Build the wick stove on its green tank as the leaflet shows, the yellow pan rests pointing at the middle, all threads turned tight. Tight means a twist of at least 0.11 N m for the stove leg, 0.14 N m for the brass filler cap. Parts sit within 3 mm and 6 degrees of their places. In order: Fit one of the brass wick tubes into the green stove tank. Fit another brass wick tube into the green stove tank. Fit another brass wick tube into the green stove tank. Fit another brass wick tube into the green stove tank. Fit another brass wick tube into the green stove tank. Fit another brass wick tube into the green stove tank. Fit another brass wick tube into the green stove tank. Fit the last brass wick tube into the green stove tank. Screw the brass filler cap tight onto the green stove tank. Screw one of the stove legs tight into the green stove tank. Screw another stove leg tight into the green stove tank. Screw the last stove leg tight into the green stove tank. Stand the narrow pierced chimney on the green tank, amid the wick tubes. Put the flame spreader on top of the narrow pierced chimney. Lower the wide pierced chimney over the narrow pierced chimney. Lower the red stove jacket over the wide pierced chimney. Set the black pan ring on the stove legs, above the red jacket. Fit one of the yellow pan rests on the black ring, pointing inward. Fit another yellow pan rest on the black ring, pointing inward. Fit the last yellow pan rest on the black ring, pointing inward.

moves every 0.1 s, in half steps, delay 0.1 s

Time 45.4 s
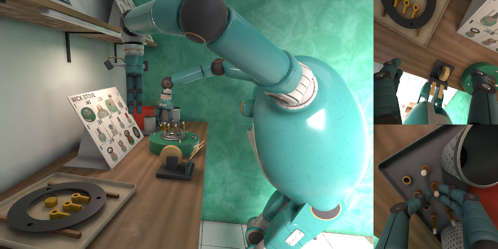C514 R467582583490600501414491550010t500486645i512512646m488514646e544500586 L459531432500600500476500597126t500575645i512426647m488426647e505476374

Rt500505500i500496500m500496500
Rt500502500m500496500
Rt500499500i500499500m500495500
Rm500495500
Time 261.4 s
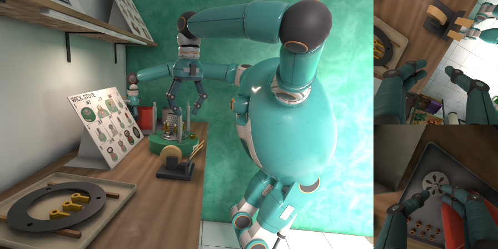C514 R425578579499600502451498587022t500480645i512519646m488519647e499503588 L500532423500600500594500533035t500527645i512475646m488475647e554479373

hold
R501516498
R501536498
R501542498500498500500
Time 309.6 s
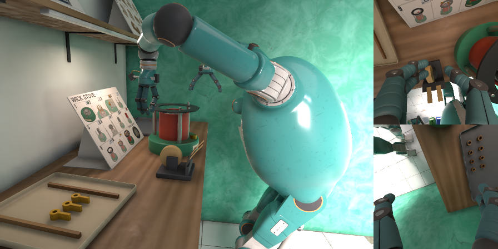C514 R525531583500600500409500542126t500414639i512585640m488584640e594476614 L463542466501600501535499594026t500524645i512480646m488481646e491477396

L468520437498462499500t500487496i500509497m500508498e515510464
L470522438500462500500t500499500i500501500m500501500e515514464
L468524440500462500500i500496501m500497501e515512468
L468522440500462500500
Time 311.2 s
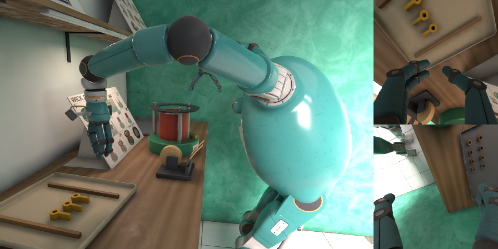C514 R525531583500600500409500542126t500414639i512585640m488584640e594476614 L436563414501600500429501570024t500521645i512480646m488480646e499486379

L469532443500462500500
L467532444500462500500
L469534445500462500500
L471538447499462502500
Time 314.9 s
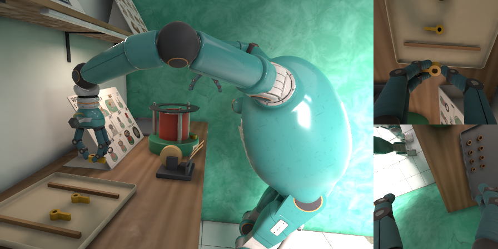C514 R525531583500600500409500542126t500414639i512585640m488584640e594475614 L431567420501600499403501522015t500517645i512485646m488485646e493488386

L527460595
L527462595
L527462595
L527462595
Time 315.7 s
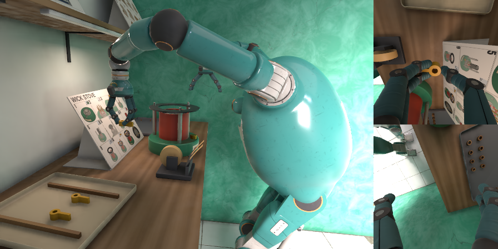C514 R525531583500600500409500542126t500414639i512585640m488584640e594476614 L442549462501600499403501522015t500517645i512485646m488485646e487478405

L530462595
L533464594
L533460594
L533462594
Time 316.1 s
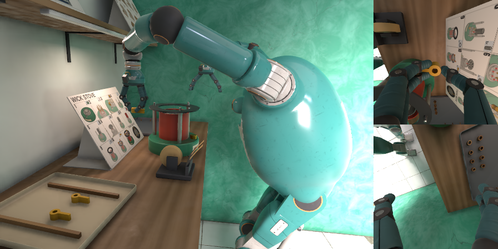C514 R525531583500600500409500542126t500414639i512585640m488584640e594475614 L449541484501600499403501522015t500517645i512485646m488485646e485473420

L533462594
L534466593e512482583
L534468593
L534472590
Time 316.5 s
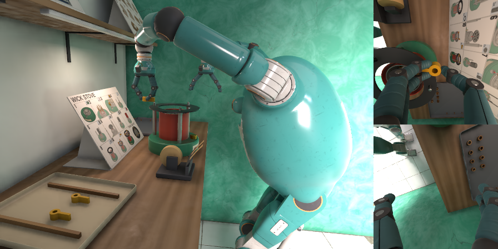C514 R525531583500600500409500542126t500414639i512585640m488584640e594475614 L456533505502600499403502522015t500517645i512485646m488485646e486470437

L530484579
L523494561500498500500
L513510538
L506520518
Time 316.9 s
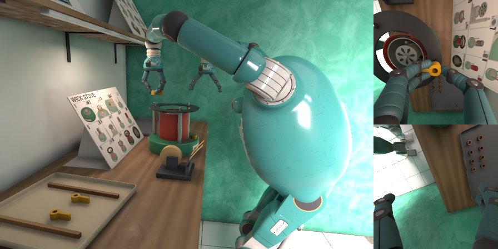C514 R525531583500600500409500542126t500414639i512585640m488584640e594475614 L463529523502600499402502522015t500517645i512485646m488485646e490470455

L501516506
hold
L500500500
hold
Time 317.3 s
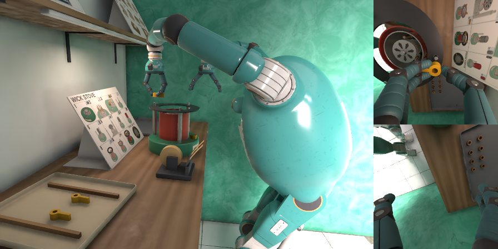C514 R525531583500600500409500542126t500414639i512585640m488584640e594475614 L463532525501600499402502521015t500517645i512485646m488485646e489471456

L500502497
L496510495
L496518492500498500500
L497522490
L497520490500498500500
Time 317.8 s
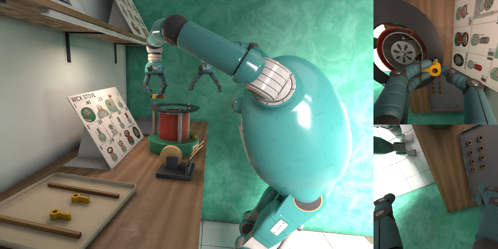C514 R525531583500600500409500542126t500414639i512585640m488584640e594475614 L463534523501600499402501521015t500517645i512485646m488485646e489472454

L499514494
L498508499
L500508500
L500510500
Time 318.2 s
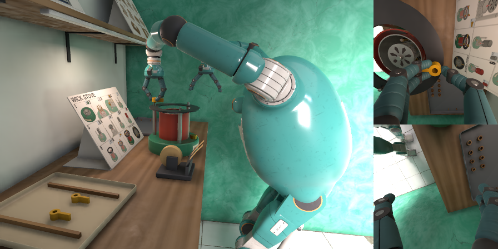C514 R525531583500600500409500542126t500414639i512585640m488584640e594475614 L462537522501600499402502520015t500517645i512485646m488485646e488473453

L500510500
L500512500
L500514500
L500514500
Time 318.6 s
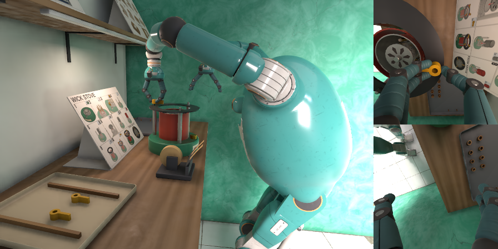C514 R525531583500600500409500542126t500414639i512585640m488584640e594475614 L463539522501600499402501520015t500517645i512485646m488485646e487474453

L500508500
hold
L500500500
hold
Lt500493498i500506498m500506498
Lt500498499i500502499m500502499
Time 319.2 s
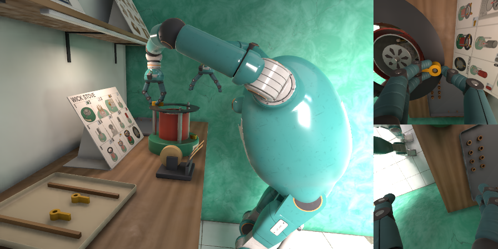C514 R525531583500600500409500542126t500414639i512585640m488584640e594475614 L463541522501600499402501520015t500517645i512485646m488485646e487474453

Lt500501500i500499500m500499500
L503500500t500502500i500498500m500498500
Lt500503500i500496500m500496500
L506500499t500504500i500495500m500495500
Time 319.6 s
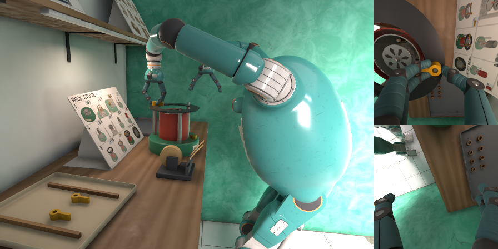C514 R525531583500600500409500542126t500414639i512585640m488584640e594475614 L463541522501600499402502520018t500519645i512484646m488484646e487474453

L507500498t500513500i500485500m500485500
L506500499t500518500i500478500m500478500
L506500499i500477499m500478499
L506500499t500507500i500482499m500483499
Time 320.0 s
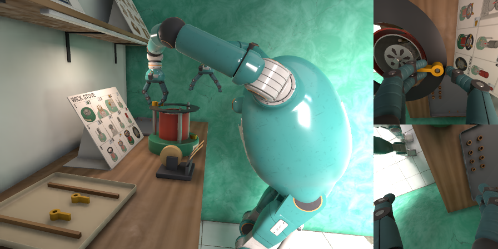C514 R525531583500600500409500542126t500414639i512585640m488584640e594475614 L464541522501600499402501520042t500530645i512471646m488471646e487474452

L504500498i500489499m500489499
L504500498i500502500m500502500
L506500499i500508501m500507501
L506500499i500509501m500508501
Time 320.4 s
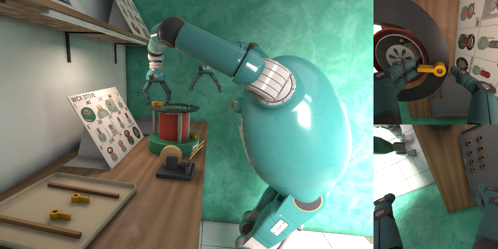C514 R525531583500600500409500542126t500414639i512585640m488584640e594475614 L465541522501600499402501520064t500538645i512457646m488457646e487473452

L504498498m500505501
L503486500
L503476500
L500468500m500501500
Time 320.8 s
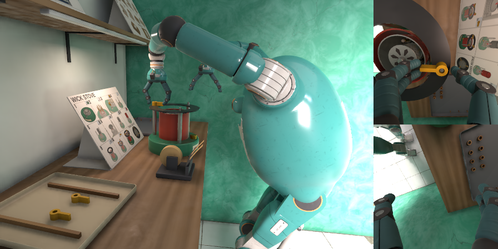C514 R525531583500600500409500542126t500414639i512585640m488584640e594475614 L466540522501600499402502520057t500538645i512464646m488463647e487473451

L498466496500498500500t500496500i500504500m500504500
L488474476500494500500t500488500i500512500m500512500
L477486452500490500500t500488500i500512500m500512500e498484460
L467502426500480500500t500488500i500512500m500512500
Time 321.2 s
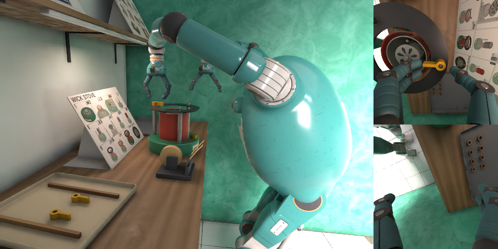C514 R525531583500600500409500542126t500414639i512585640m488584640e594475614 L464533518501600499401501517044t500531645i512470647m488470647e488469447

L462518409500470500500t500497499i500503499m500503499
L457526403500466500500t500489497i500509498m500509498
L457532403500466500500t500498500i500502500m500502500
L459534402500468500500t500490497i500508498m500508498
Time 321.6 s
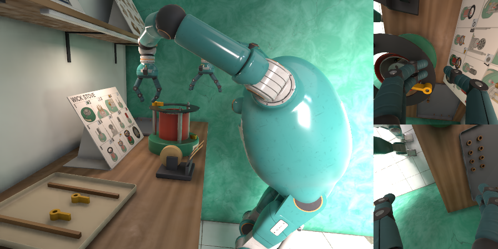C514 R525530583500600500409500542126t500414639i512585640m488584640e594476614 L457537501501600500400501498028t500523644i512478646m488477646e486469433

L459534402500468500500t500502502i500500501m500500501
L462536402498466499500t500495499i500504499m500504499e503512434
L462534402500466500500t500504502i500497501m500498501e508508438
L464532403499468502500i500498501m500498501
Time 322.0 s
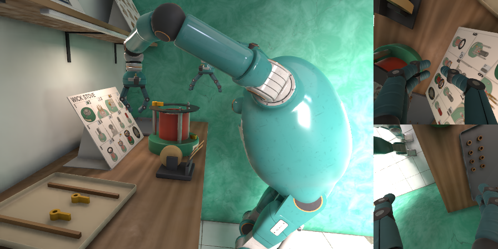C514 R525531583500600500409500542126t500414639i512585640m488584640e594476614 L448544479502600500404502472019t500518644i512482646m488482646e486472416

L465534402499466502500
L465534402500466500500
L465534399500466500500
L467532399500468500500
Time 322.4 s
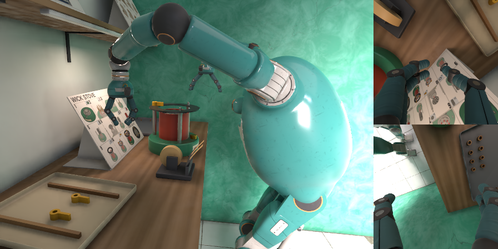C514 R525531583500600500409500542126t500414639i512585640m488584640e594476614 L441552457501600500414501449023t500520645i512480646m488480647e488476403

L470534398500468500500
L471532401500466500500
L471530401499466502500e514514465
L470532398499466502500e515514468
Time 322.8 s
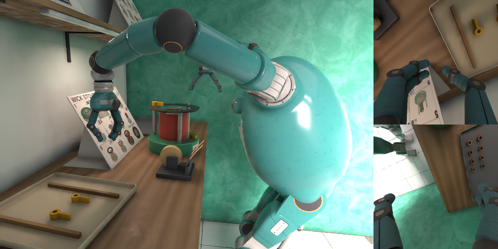C514 R525531583500600500409500542126t500414639i512585640m488584640e594476614 L434559434501600501430501429023t500521645i512480647m488480647e492481392

L472532397500466500500e511518473
L473534398500468500500e508522476
L472530399500468500500e502522484
L472532399500466500500
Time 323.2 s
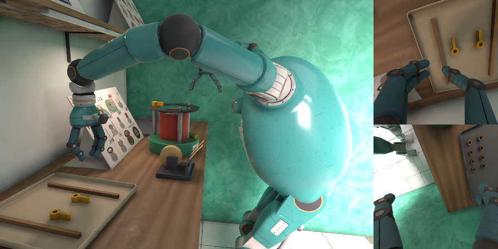C514 R525531583500600500409500542126t500414639i512585640m488584640e594476614 L427567409501600501453501412023t500521645i512480647m488480647e494486385

L473536401499466502500
L475540405499468502500
L477538416500472500500
L484538436500482500500
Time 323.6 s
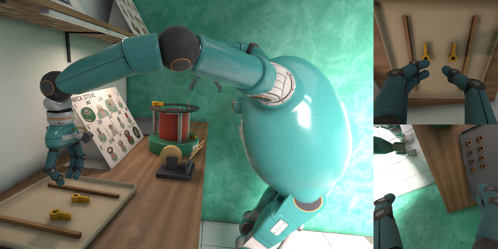C514 R525531583500600500409500542126t500414639i512585640m488584640e594475614 L422575387501600501477501403023t500521645i512480647m488480647e492494385

L491536460499490502500
L495522484
L498506496
hold
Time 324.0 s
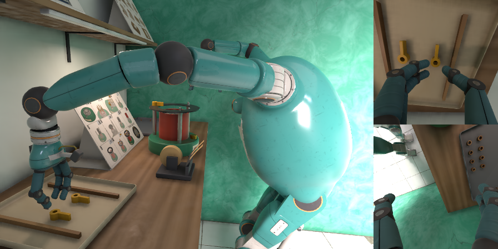C514 R525531583500600500409500542126t500414639i512585640m488584640e594475614 L420581380500600501484501401023t500521645i512480647m488480647e490498386

hold
L501518498
L501536496
L500542497503500500500
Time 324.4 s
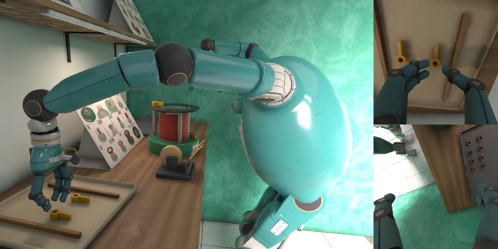C514 R525531583500600500409500542126t500414639i512585640m488584640e594475614 L420585379500600500484500401023t500521645i512480647m488480647e490500386

L500536500
L500522500500500500500
hold
hold
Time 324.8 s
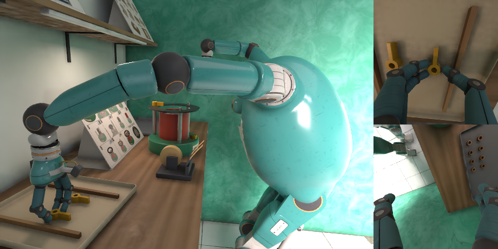C514 R525531583500600500409500542126t500414639i512585640m488584640e594475614 L420590379500600501484501401023t500521645i512480647m488480647e489503387

Lt500496500i500504500m500504500
Lt500498499i500502499m500502499
Lt500494499i500505499m500505499
Lt500499500i500501500m500501500
Lt500496499i500503499m500503499
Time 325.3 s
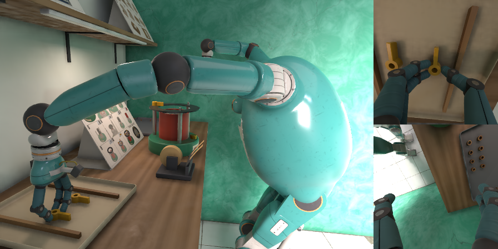C514 R525531583500600500409500542126t500414639i512585640m488584640e594475614 L420590379500600501484501401018t500518645i512483646m488483646e489503387

Lt500492497i500506498m500506498
L500498500t500490496i500508497m500508497
L500488500i500507498
L502474501i500507498
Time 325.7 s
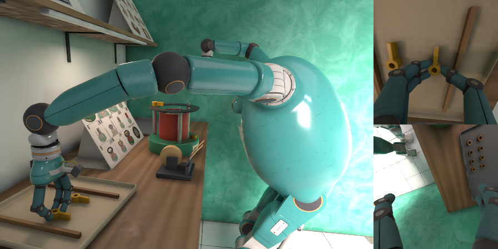C514 R525531583500600500409500542126t500414639i512585640m488584640e594475614 L420589379500600501484501401015t500516644i512484646m488484646e489503387

L508464509500504500500
L512460517500510500500t500492497
L517466524500522500500
L521474529500532500500e519466485
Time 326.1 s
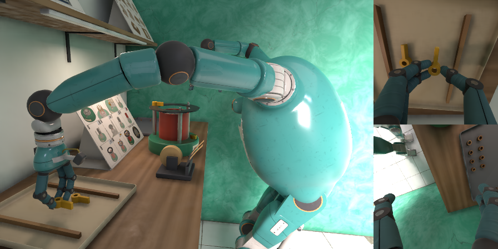C514 R525531583500600500409500542126t500414639i512585640m488584640e594475614 L422582382500600501478501402015t500516644i512484646m488484646e491498385

L522478530499536502500e518470484
L524478531499538502500e519476482
L525480532500538500500e518482486
L524482531501538498500e514486488
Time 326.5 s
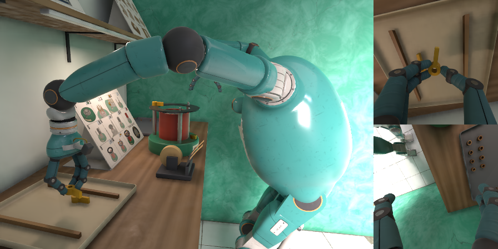C514 R525530583500600500409500542126t500414639i512585640m488584640e594475614 L427577389499600501452500412015t500516644i512484646m488484646e496491381

L523486533500538500500e514488488
L524482534500536500500
L524482534500536500500
L525486532500538500500
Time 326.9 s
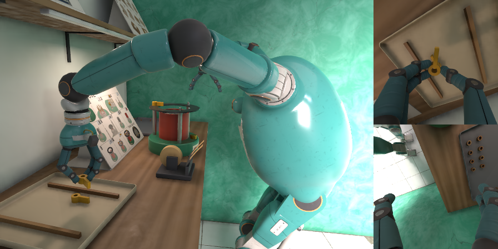C514 R525531583500600500409500542126t500414639i512585640m488584640e594475614 L433573397500600501426500432015t500516644i512484646m488484646e500487377

L524484534500538500500
L524484534500536500500
L525486532500536500500
L525486532500538500500
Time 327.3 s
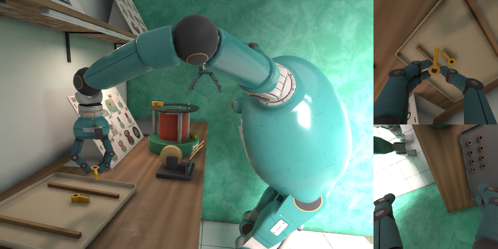C514 R525531583500600500409500542126t500414639i512585640m488584640e594475614 L438570405500600501410500456015t500516644i512484646m488484646e502486375

L524484534500538500500
L524486534500536500500
L524486534500536500500
L524486534498538499500
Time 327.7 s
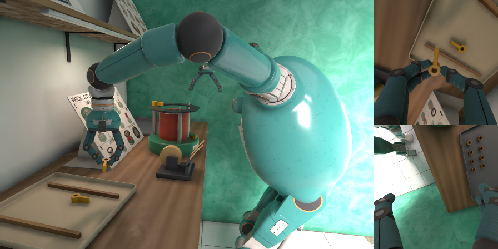C514 R525531583500600500409500542126t500414639i512585640m488584640e594475614 L444566412500600501401500484015t500516644i512484646m488484646e504485374

L524484534498538499500
L524484534500536500500
L525486532500536500500
L525486532500538500500e502488504
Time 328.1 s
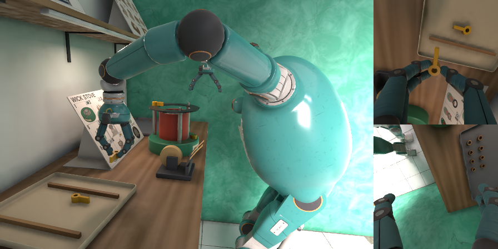C514 R525531583500600500409500542126t500414639i512585640m488584640e594475614 L449563419500600500400500509015t500516644i512484646m488484646e504484374

L524484534500538500500
L524484534500536500500
L524484534500536500500
L521486532500534500500
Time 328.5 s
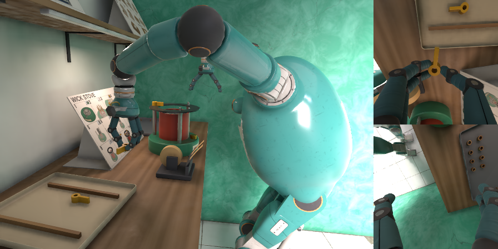C514 R525531583500600500409500542126t500414639i512585640m488584640e594475614 L455560427500600500408500540015t500516644i512484646m488484646e504482375

L512490520500522500500
hold
hold
hold
L511494516500516500500
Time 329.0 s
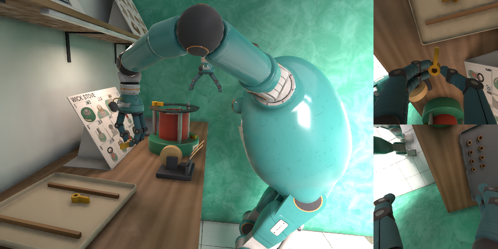C514 R525531583500600500409500542126t500414639i512585640m488584640e594475614 L456558430500600500413500549015t500516644i512484646m488484646e504482375

L521486529500532500500
L524482534500538500500
L524482534500538500500
L523484533499536502500
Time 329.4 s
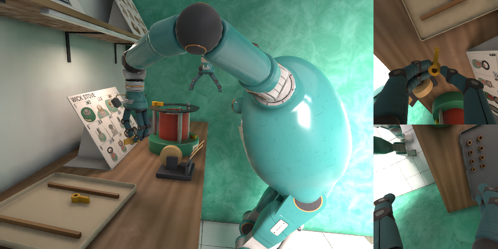C514 R525531583500600500409500542126t500414639i512585640m488584640e594475614 L460556436500600501426499568015t500516644i512484646m488484646e503481377

L523484533499536502500
L523482536498538499500e492484517
L523480536498538499500
L523482533500538500500
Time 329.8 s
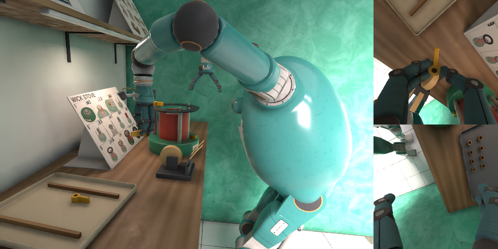C514 R525531583500600500409500542126t500414639i512585640m488584640e594476614 L465552443499600500445500584015t500516644i512484646m488484646e502479379

L523482533500536500500
L523482533500536500500
L521482534500538500500
L521482534500538500500
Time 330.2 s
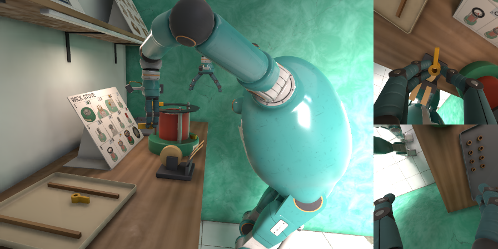C514 R525531583500600500409500542126t500414639i512585640m488584640e594476614 L470548450499600500471500596015t500516644i512484646m488484646e500477383

L521480534498538499500
L521480534498536499500
L521480534500536500500e492482527
L521480534500538500500
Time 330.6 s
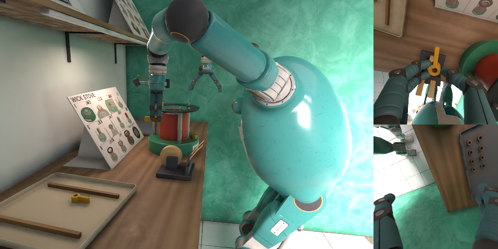C514 R525531583500600500409500542126t500414639i512585640m488584640e594476614 L475543459499600500503500600015t500516644i512484646m488484646e497473389

L521480534500538500500i500508497m500507498
L520482533500536500500
L520482533500536500500
L521480534500538500500
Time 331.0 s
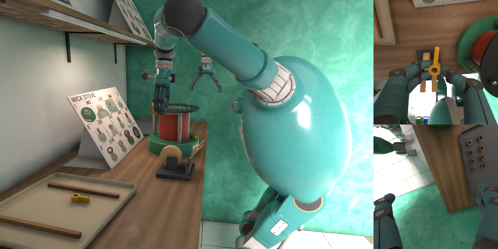C514 R525531583500600500409500542126t500414639i512585640m488584640e594476614 L479539466499600500532500595015t500516644i512484646m488484646e495471395

L521480534500538500500
L520480533498536499500
L521480534498536499500e494484531
L521482534500538500500e495484532
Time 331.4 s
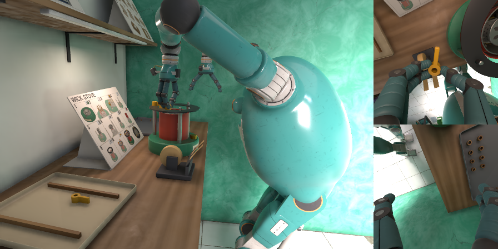C514 R525531583500600500409500542126t500414639i512585640m488584640e594476614 L483535473499600500555501584015t500516644i512484646m488484646e493469400

L520482536500538500500e495486532
L520482536500536500500
L520482536500536500500
L521484534500538500500
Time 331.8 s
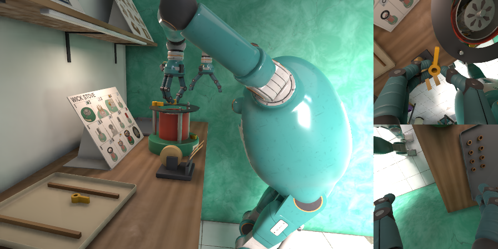C514 R525531583500600500409500542126t500414639i512585640m488584640e594476614 L488531481499600500576501565015t500516644i512484646m488484646e492466407

L521488534500536500500
L522490537500532500500
L522496537500528500500
L515510527500516500500
